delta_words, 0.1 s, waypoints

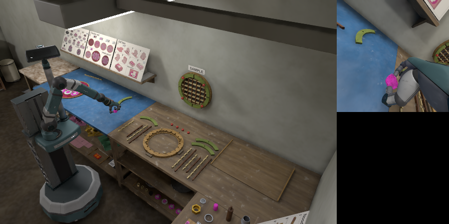R -488 1293 1777, 0 100 0, 80 0 60, 20, tips 18 22 107, 17 70 108, 6 45 63. Base. Camera 1393, -1 59 81, 100 1 0

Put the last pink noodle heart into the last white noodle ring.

R right 0 cw 1 close 15t500505499i501494498m500500500 B375500501
